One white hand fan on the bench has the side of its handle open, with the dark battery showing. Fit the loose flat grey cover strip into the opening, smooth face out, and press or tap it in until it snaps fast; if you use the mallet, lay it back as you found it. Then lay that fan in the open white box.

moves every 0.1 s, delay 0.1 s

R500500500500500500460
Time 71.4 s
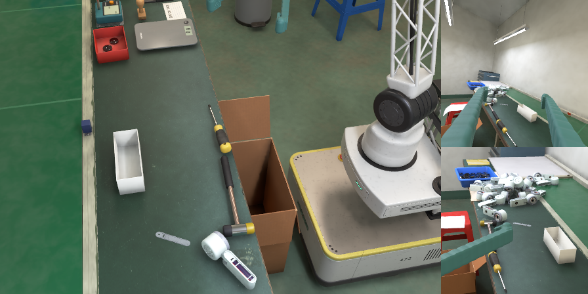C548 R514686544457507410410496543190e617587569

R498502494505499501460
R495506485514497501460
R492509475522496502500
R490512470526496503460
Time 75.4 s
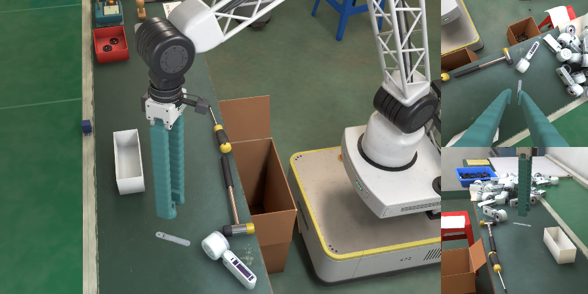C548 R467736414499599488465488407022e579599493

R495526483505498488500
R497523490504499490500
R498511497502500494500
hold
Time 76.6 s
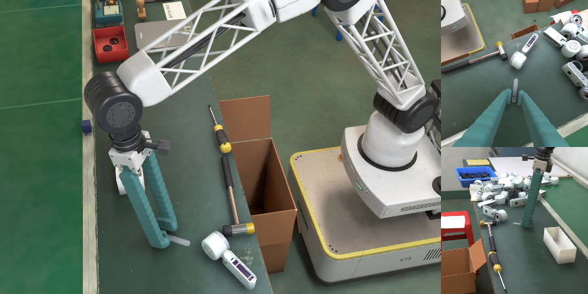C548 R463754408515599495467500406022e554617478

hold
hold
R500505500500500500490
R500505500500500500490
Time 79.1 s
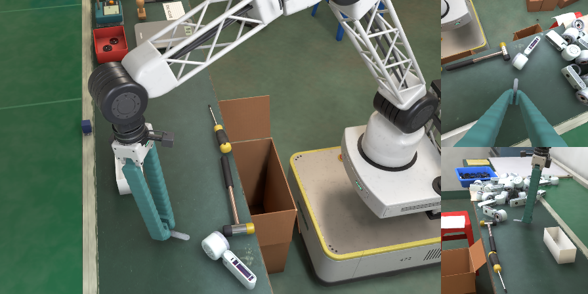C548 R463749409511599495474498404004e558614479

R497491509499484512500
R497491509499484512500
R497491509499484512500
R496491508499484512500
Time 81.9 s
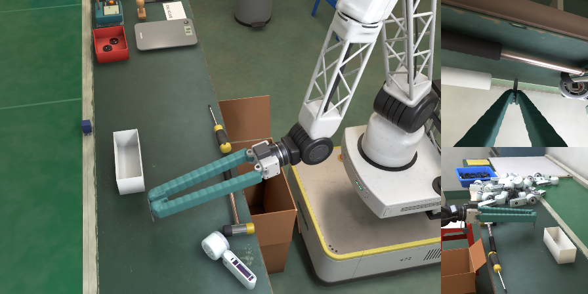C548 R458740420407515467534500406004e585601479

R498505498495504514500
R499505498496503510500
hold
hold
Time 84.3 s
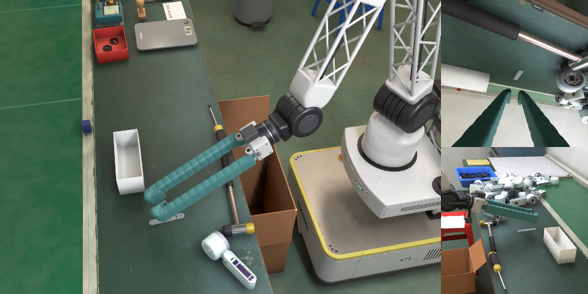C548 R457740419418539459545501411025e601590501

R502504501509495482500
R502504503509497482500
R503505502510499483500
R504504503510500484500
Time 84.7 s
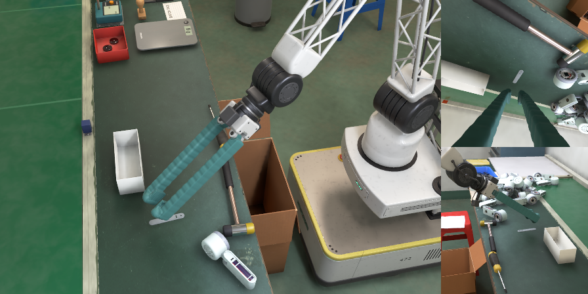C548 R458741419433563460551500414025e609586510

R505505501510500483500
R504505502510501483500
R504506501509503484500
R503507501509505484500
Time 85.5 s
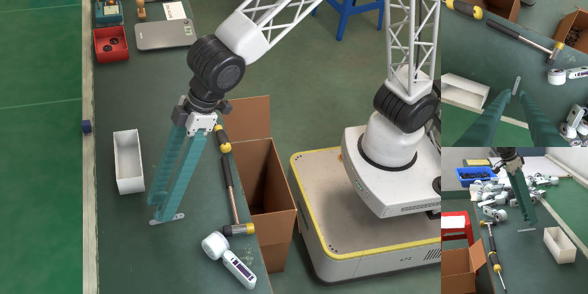C548 R460744420469594484542499409025e593593499

R501506499505509489500
R501505499504507491500
R500502500502504495500
R500501500
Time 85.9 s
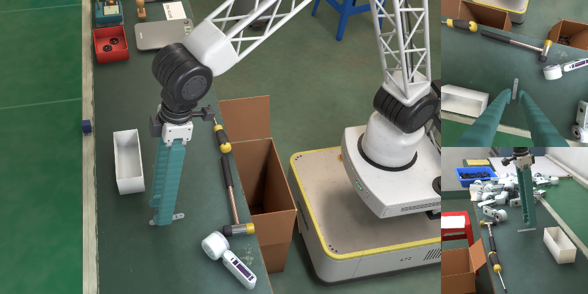C548 R461747420482598494531500405025e580599490

hold
R500500500
R500503500
R500515500
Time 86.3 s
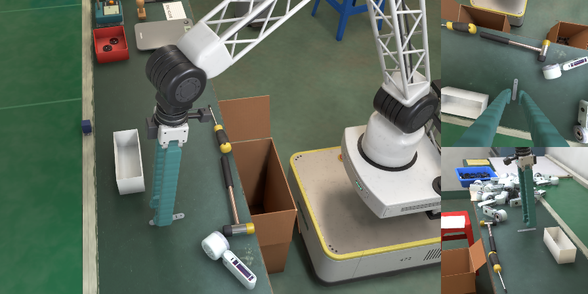C548 R461747420485599495528500404025e579600490

R499523500
R500520501500501500500
R500510500
hold
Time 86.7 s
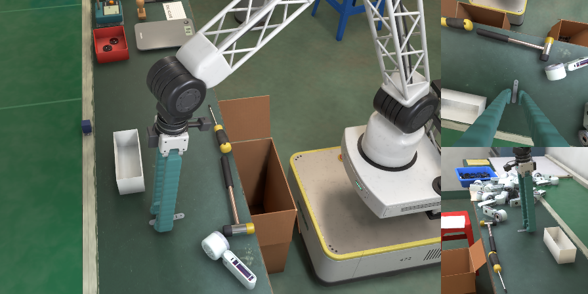C548 R461754420485599495528500404025e577601489

R500503500
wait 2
R500503500500500500490
R500503500500500500490
R500503500500500500490
hold
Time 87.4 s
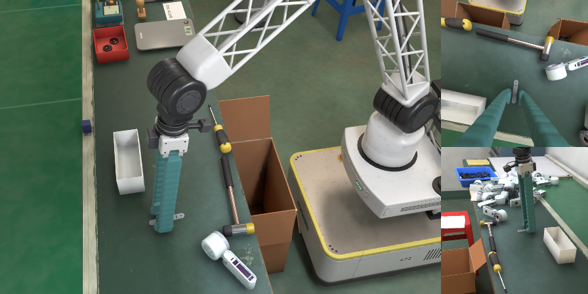C548 R461755420485599496528500404025e577601488

hold
R500503500500500501487
R500503500
hold
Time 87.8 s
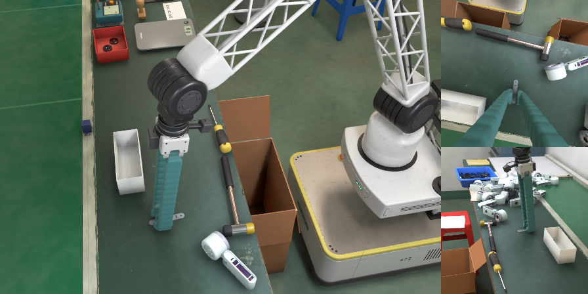C548 R461755420485599496528500404012e577601488

hold
R500503501500500500497
R500500501
R500490500
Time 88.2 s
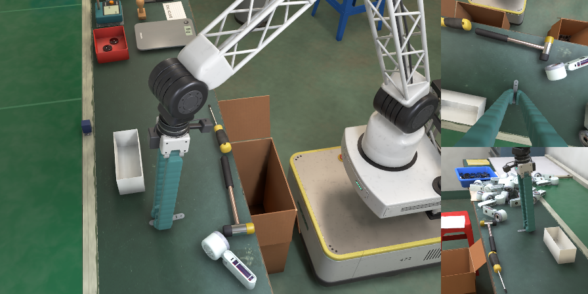C548 R461755420485599495527500404006e577601488

R500483500
R501486500
R500495500
hold
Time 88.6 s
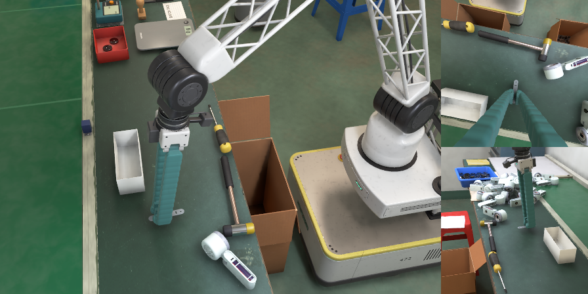C548 R461750420484599496528500404004e579600489

hold
R502494498501494499500
R505488496501488499500
R507484495502485499500
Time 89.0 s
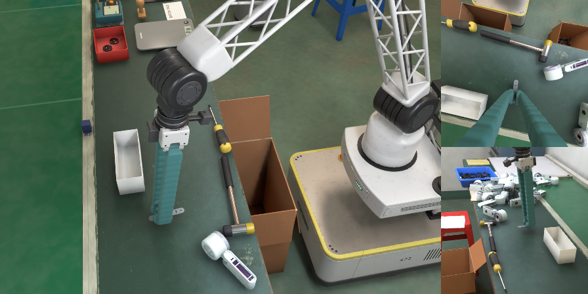C548 R461748420485599495533501406003e579600489

R509482494502483499500
R511483491502481499500
R513484490501481499500
R515488488501481499500
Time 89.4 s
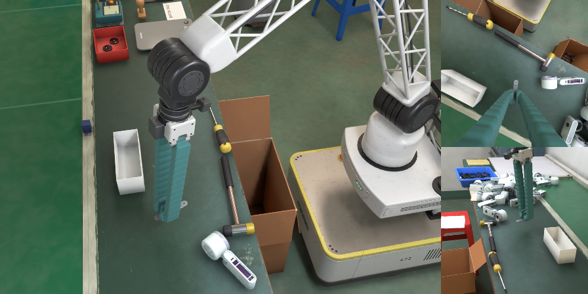C548 R465741416488599495556503417003e581599490

R518489487502481499500
R521491484502481499500
R523493482501481499500
R523496482501481499500
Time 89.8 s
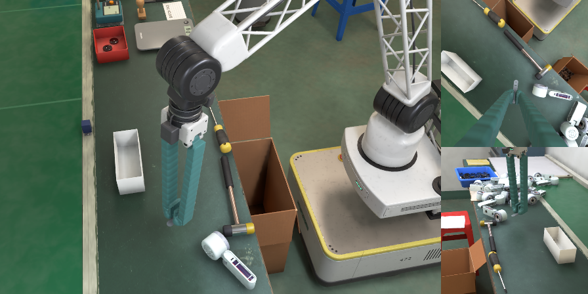C548 R473737410490599494577504436003e584598489

R523496483501481498500
R521497483501481498500
R519498485500481498500
R519500485500481499500
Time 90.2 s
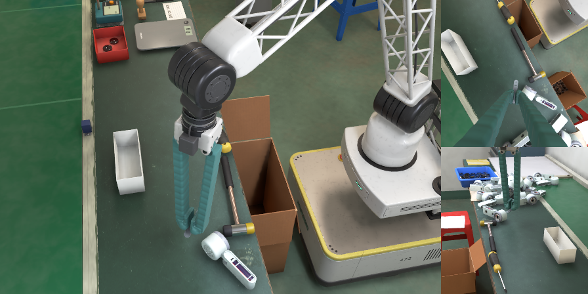C548 R481735403493600494590504457003e588597486

R518500486500481499500
R519500486500482498500
R519500486500482498500
R521500484500481499500
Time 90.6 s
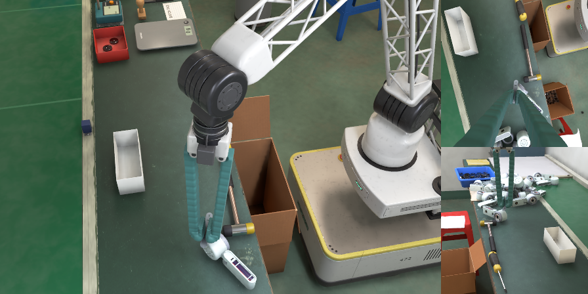C548 R489735397496600493599503484003e589597484

R522499483499481499500
R523500482499481498500
R523500483499481498500
R521502484499481499500
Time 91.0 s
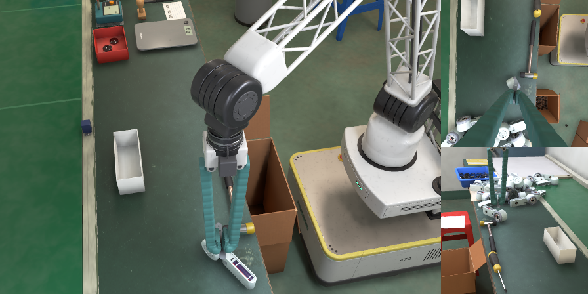C548 R500735389499600492599502515003e592597482

R519501486499481499500
R516503487499481499500
R513503489499481499500
R511504492499481499500
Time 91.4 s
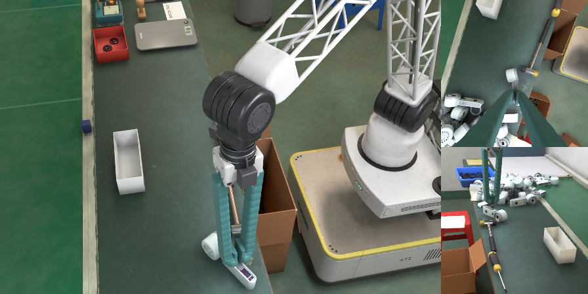C548 R507736383502600492591501542003e593598479

R510505493499482499500
R508504494499484499500
R506503495499487499500
R503502498499492499500
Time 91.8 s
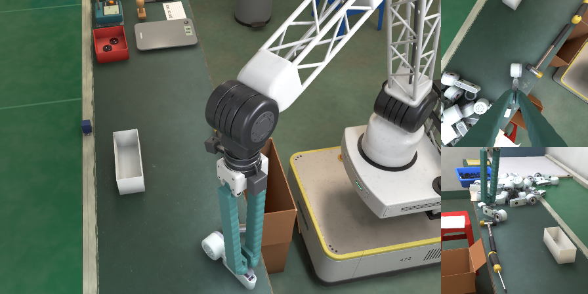C548 R511738380505600492578501562003e593599477

hold
R500500501
hold
R500501500
R500507501
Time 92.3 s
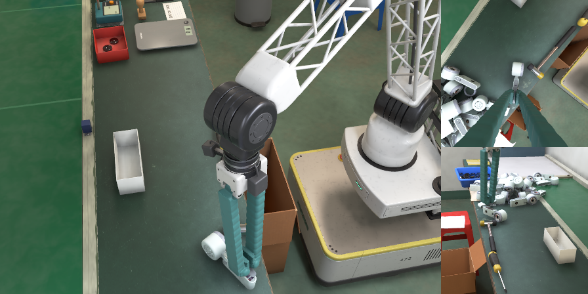C548 R512739379506599492574501567003e592599477

R500513502501500500500
R500512502
R499508500
hold
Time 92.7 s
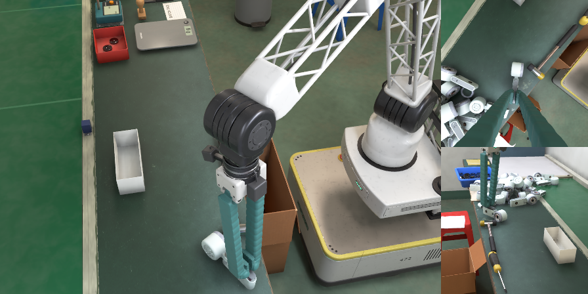C548 R512743380506600493574500567003e591600476

R500501500
hold
hold
R500500500500500500527
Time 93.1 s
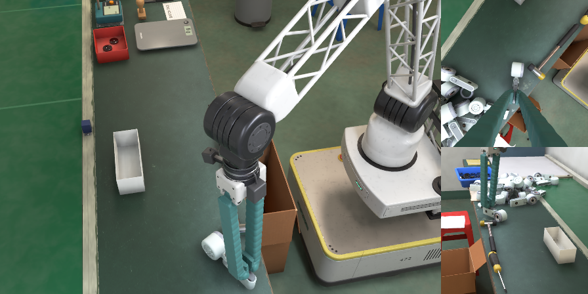C548 R512744380506600492574501567003e591600476

hold
hold
hold
hold
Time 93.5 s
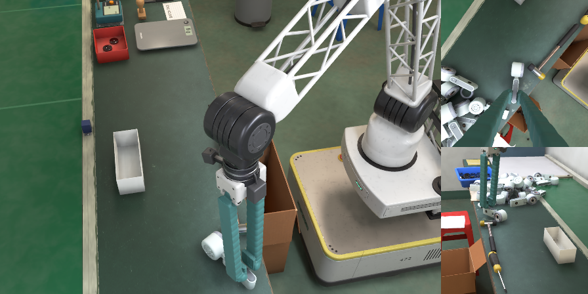C548 R512744380506600492574501567020e591600475

hold
hold
hold
R494496496
R489494491
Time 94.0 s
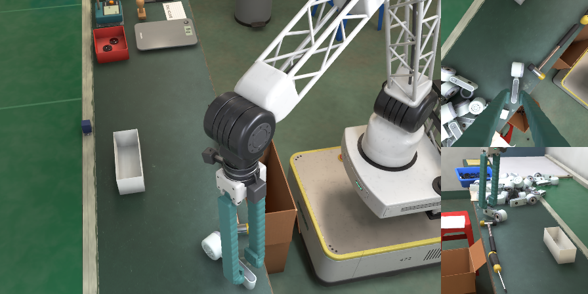C548 R512744380506600492574501567033e591600475

R487498489501499500500
R489504491
R493507495
R497504499
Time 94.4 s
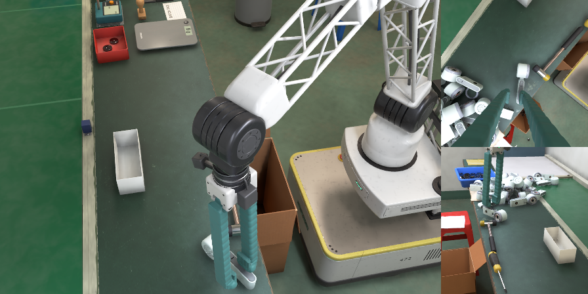C548 R507743376506600494573500568033e587603471

R500503499
R502503498
R501503499
R500505500
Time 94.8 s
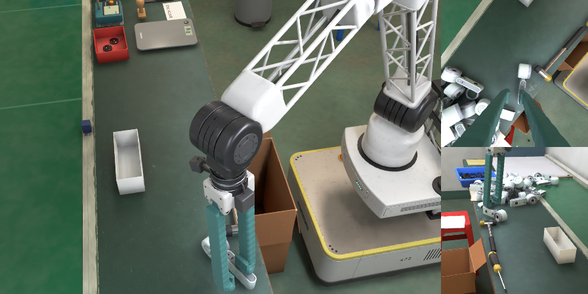C548 R506744376506600494573499568033e586603470

R499508501
R499511501
R499514500
R499516500
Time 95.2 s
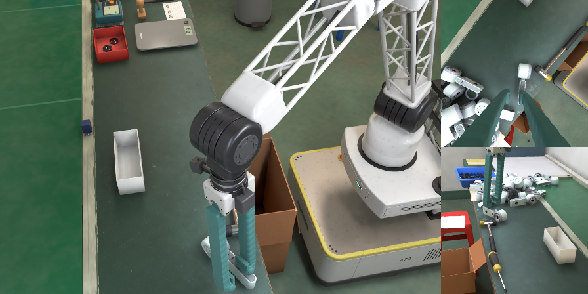C548 R506744376506600494573499568033e586604470

hold
R500516500498500501500
hold
hold
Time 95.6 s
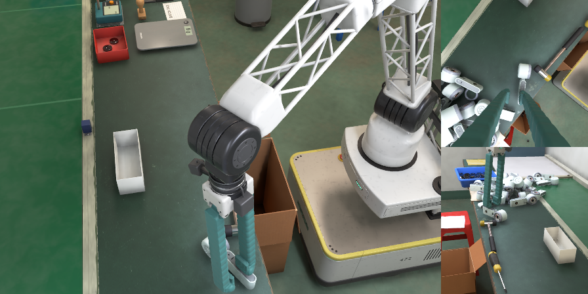C548 R506744376507600496574498568033e585604469

R500508500
R501500500
R508495500
R515492500
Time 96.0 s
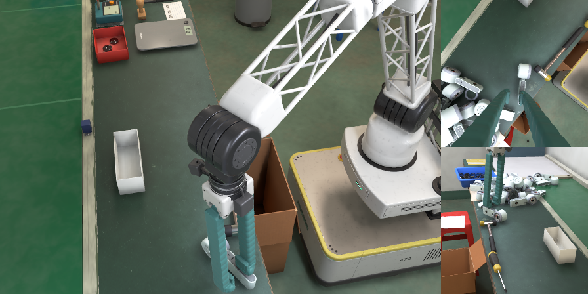C548 R506744376507600496573498568033e586604469

R520494500
R521500501
R515508501
R506512501
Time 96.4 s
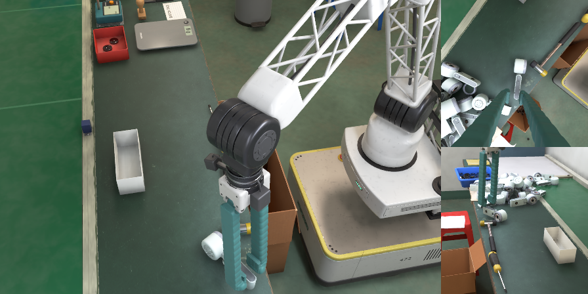C548 R514743376506600494573500568033e592601473

R500513500
R499510501
R499506501
hold
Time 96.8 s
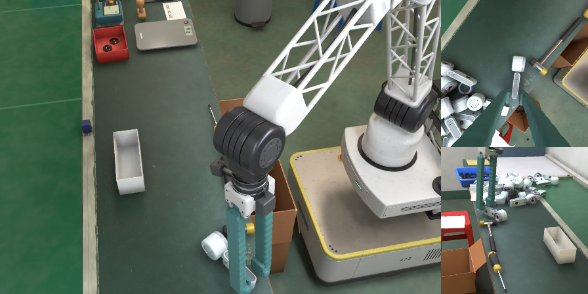C548 R515748376506600493573500568033e592601472

hold
hold
R500500500500500500480
hold
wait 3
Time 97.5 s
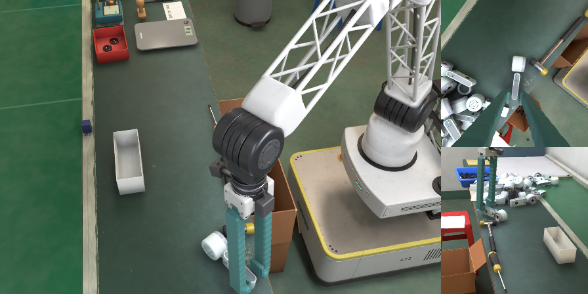C548 R515748376506600493573500568027e591601472

hold
hold
hold
R499493501
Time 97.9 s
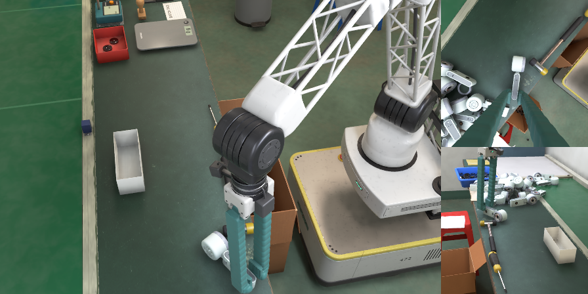C548 R515748376506600493573500568021e591601472

R498481502500501500500
R493468507499503499500
R485458514498506498500
R477456522497509497500
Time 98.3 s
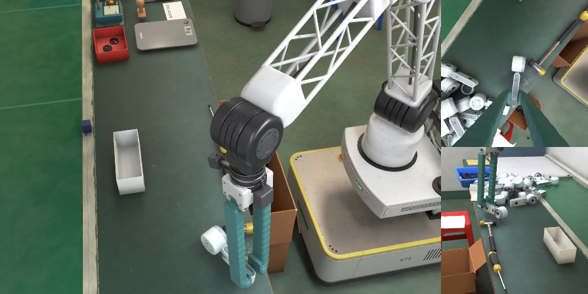C548 R514741377506600493575500566021e592600475

R471461527497509497500
R466469531497509497500
R463475534498508498500
R461482537498507498500
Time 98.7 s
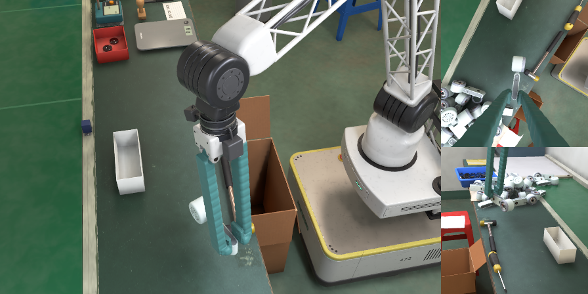C548 R502724388510598486583500556021e589598484

R460485537498507499500
R460489538498507499500
R460491538498506500500
R459495538498506499500
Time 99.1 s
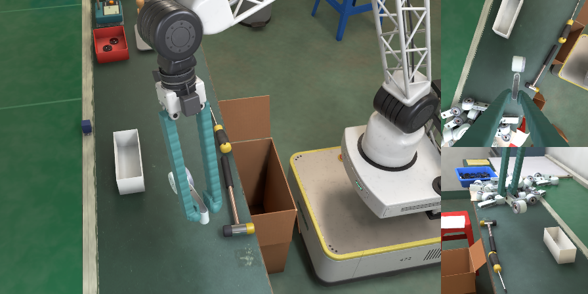C548 R486718404512597480588499547021e582598492

R459496538498506499500
R458498539499506499500
R459499539498507500500
R459500538498507500500
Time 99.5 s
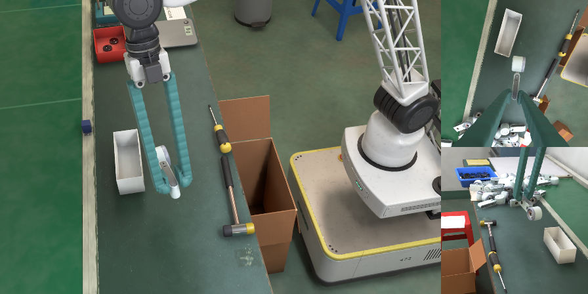C548 R468716420512596474592499539021e572601500

R458502538497507500500
R458504538497507500500
R459504539496508500500
R462505536496508500500
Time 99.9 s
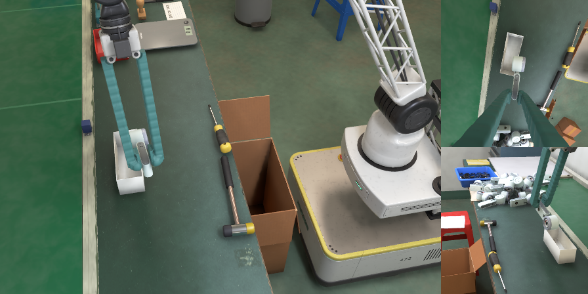C548 R453717435511594468595499531021e562604508

R467505531497507500500
R477504521498505501500
R489501510
hold
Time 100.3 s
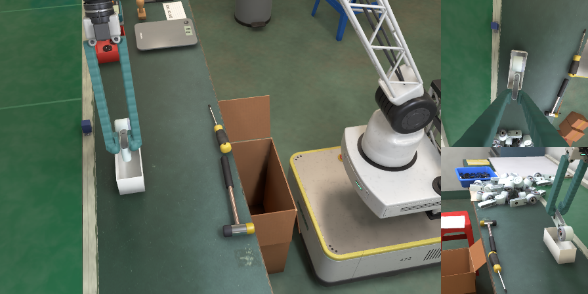C548 R437719450509591460598500520021e554608515

R500499500
R500500500501501500500
hold
hold
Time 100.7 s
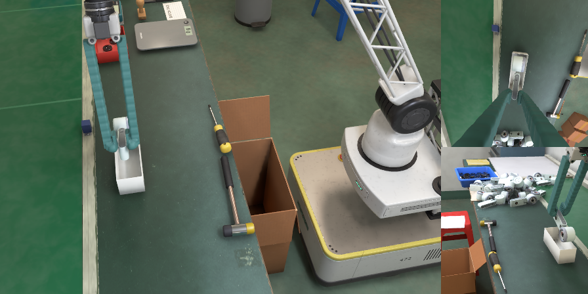C548 R436719451507592461598500519021e554608515

R501512500
R501525500
R500532500501501500500
R500530500
